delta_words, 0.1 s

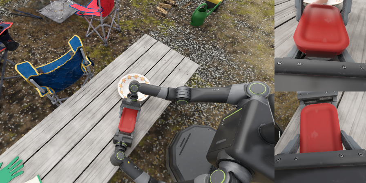R -15 923 316, -15 72 -68, -98 -1 21, 97. L -27 964 263, 19 39 90, 98 0 -21, 78. Camera 1455, 4 88 48, 100 -4 0

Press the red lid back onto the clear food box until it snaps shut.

R right 1 down 5 away 1 tipaway 1 close 10 L right 1 away 2 tipaway 0 close 8
